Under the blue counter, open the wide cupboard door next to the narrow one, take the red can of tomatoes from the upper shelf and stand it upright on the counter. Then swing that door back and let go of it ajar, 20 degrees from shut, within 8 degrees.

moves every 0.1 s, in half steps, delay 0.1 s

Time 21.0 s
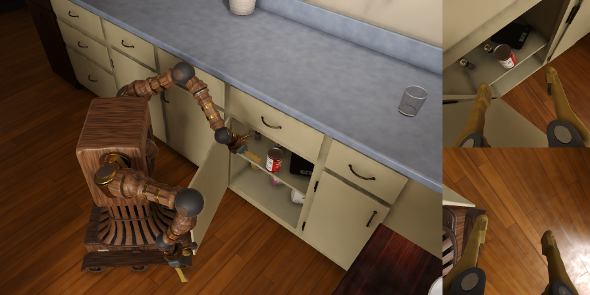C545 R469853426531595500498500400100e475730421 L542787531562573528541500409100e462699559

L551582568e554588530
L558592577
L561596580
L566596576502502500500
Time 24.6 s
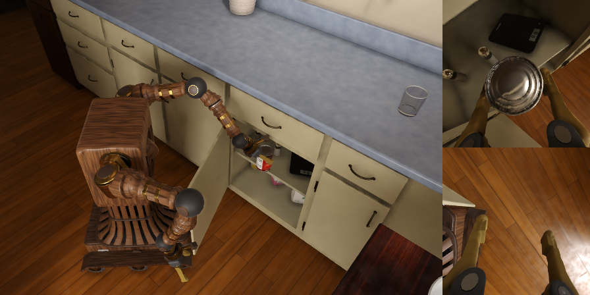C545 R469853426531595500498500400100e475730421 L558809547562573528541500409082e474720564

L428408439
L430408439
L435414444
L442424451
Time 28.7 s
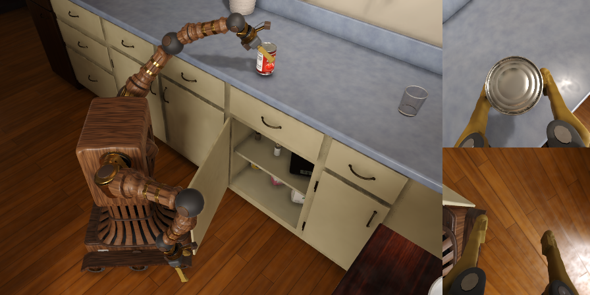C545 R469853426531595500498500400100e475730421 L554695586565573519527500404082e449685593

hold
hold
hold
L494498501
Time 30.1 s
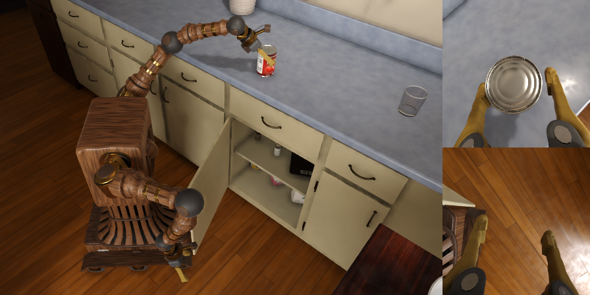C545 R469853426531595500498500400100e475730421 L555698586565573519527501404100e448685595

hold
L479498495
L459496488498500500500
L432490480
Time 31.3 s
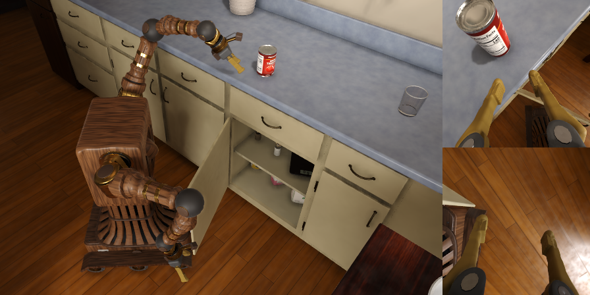C545 R469853426531595500498500400100e475730421 L521698566559580514523501403040e428675602

L394540410495508518469e506498489
L401562417495508518500e518508499
L412582427495508518500e535518509
L424602440498506516500e547524513
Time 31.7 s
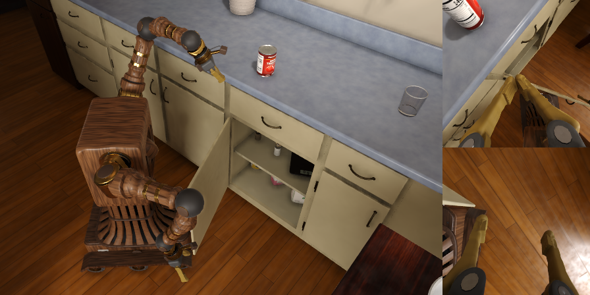C545 R469853426531595500498500400100e475730421 L504706551551585510518501402000e424673601

L436616450498506512500e547524511
L445624458496504512500e544520504
L449628462497504510500e543518496
L453628465497504510500
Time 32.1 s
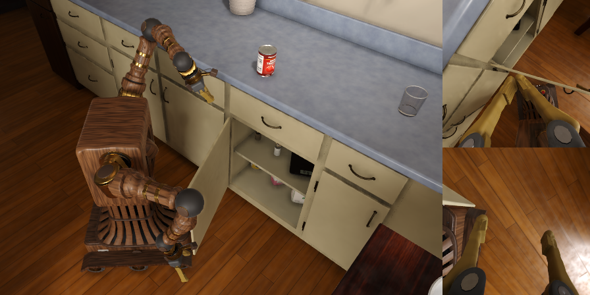C545 R469853426531595500499500400100e475730421 L493725543546588508515501401000e427675604

L453630465497506510500
L453630465497506510500e553516471
L453628465497504510500e558518464
L456630467499504510500e565520455
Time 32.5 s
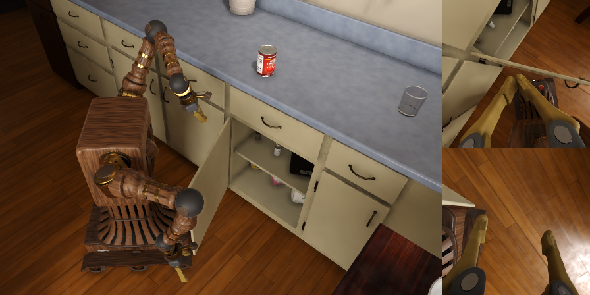C545 R469853426531595500498500400100e475730421 L486748537542591506513501401000e431676601

L462630470499504508500e568524447
L473634476e573528440
L484634482497502504500e574534434
L502624486e569534427
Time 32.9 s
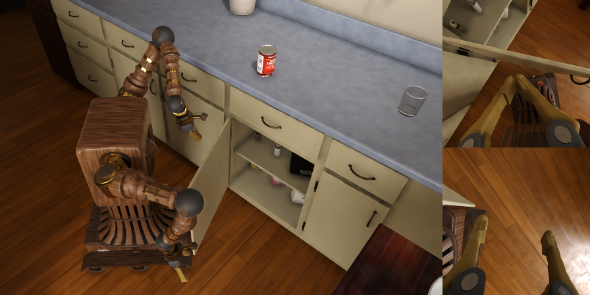C545 R469853426531595500498500400100e475730421 L480771532538592505511501401000e440678592

L516606486e566540435
L535574485
L547544481
L560518476
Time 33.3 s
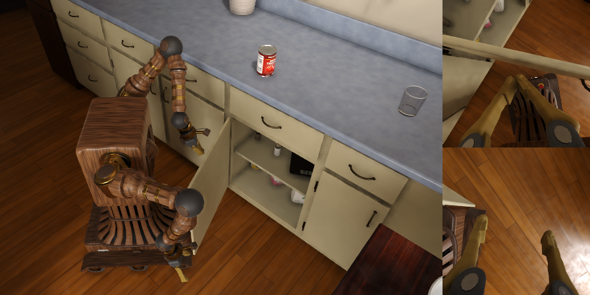C545 R469853426531595500498500400100e475730421 L484788530537593504511500401000e449682580

L564506475
L566498475
L568498476
L566498479e543546496
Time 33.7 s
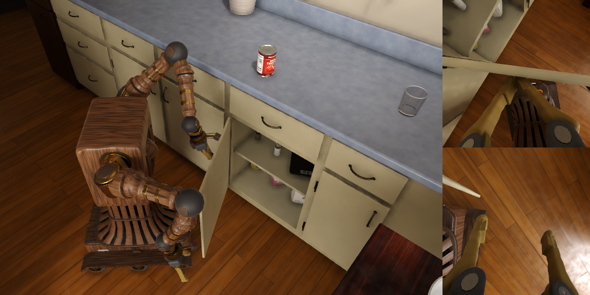C545 R469853426531595500498500400100e475730421 L495790525537593504511500401000e454687577

L567498483e543548498
L566498487e542550500
L568498492
L568498494
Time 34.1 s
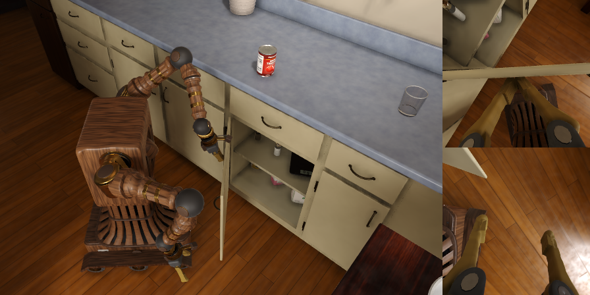C545 R469853426531595500498500400100e475730421 L507789523537593504511500401000e459692576

L567498498
L567498500
L564498503
L562498505e534552501
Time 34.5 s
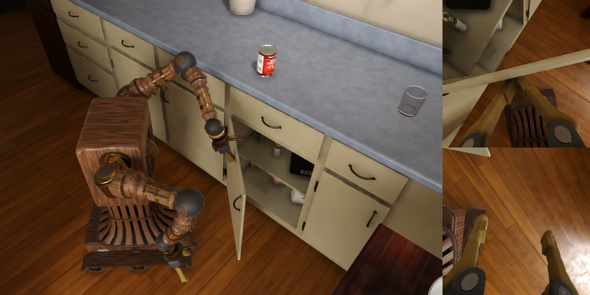C545 R469853426531595500498500400100e475730421 L519789522537593504511500401000e462697575

L557498508e534552503
L551498509e532552503
L547498511
L541498510
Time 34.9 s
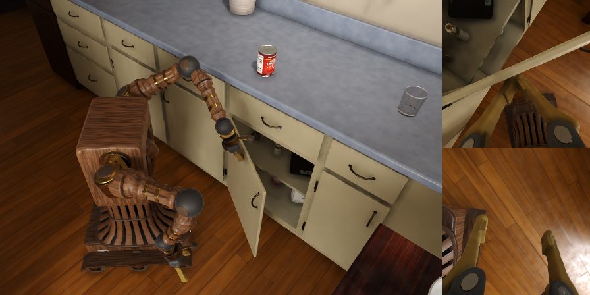C545 R469853426531595500498500400100e475730421 L529789523537593504511500401000e466702576

L537498511
L533498511
L527500510
L523500509
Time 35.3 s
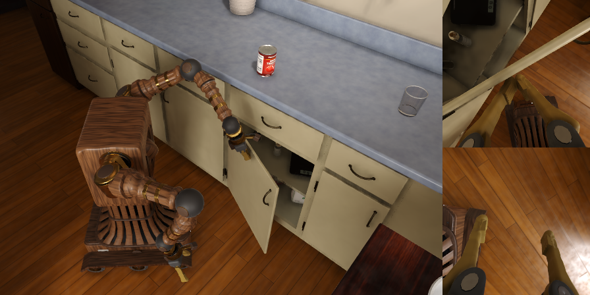C545 R469853426531595500498500400100e475730421 L536789525537593504511500401000e468706576

L519498509
L513498506
L509498505
hold
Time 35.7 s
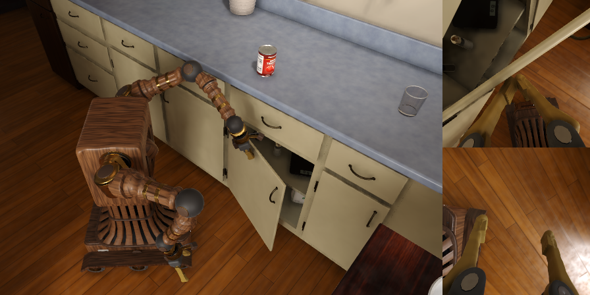C545 R469853426531595500498500400100e475730421 L539789526537593504511500401000e469707576

hold
hold
hold
L485484494
L470470486
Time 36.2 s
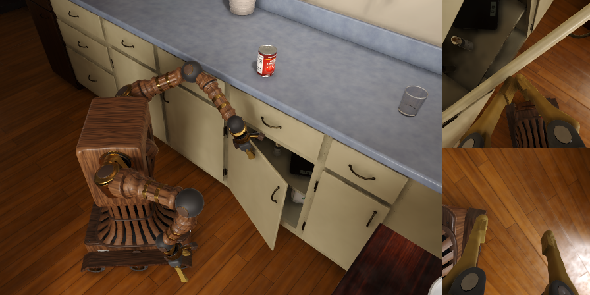C545 R469853426531595500498500400100e475730421 L540790527537593504511500401000e469708576

L453452477
L441442471500500500540e486478496
L434434468500500500540e482472495
L430430466500500500540e480470495
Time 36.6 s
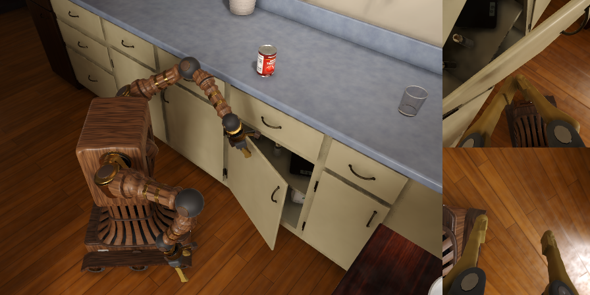C545 R469853426531595500498500400100e475730421 L534783524538593504511500401001e466702575

L434432468500500500540e481472491
L441440471500500502540
L453454477500500502540
L464466483500500502531
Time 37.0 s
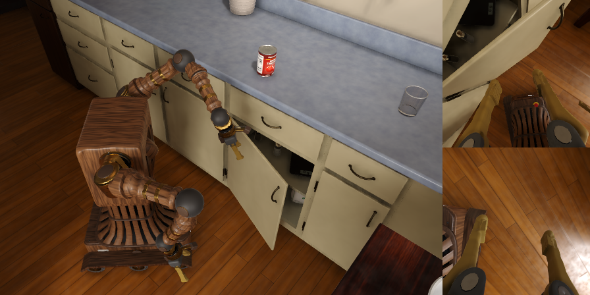C545 R469853426531595500498500400100e475730421 L523772518538593504511500401069e460694575

L477480491
L488490496
hold
hold
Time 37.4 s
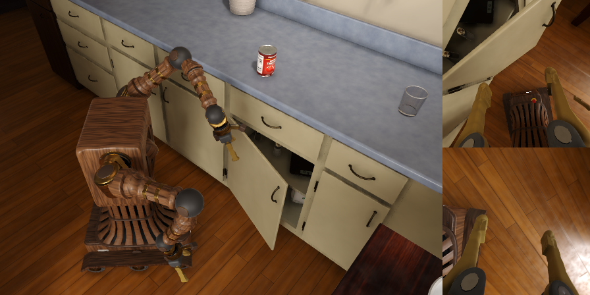C545 R469853426531595500498500400100e475730421 L519768516537593504511500401100e458691575

hold
hold
hold
hold
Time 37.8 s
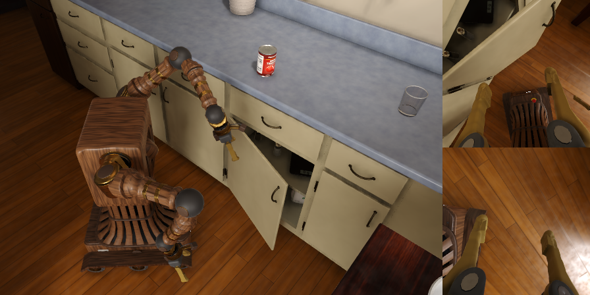C545 R469853426531595500498500400100e475730421 L519768516537593504511500401100e458691575

hold
hold
hold
hold
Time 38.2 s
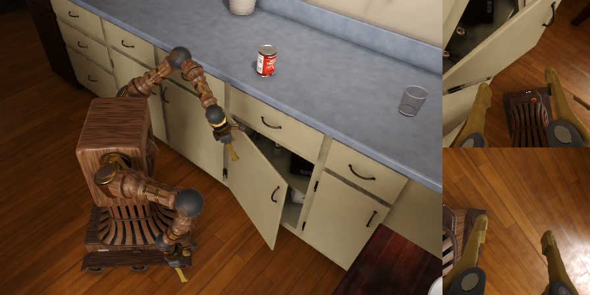C545 R469853426531595500498500400100e475730421 L519768516537593504511500401100e458691575

done
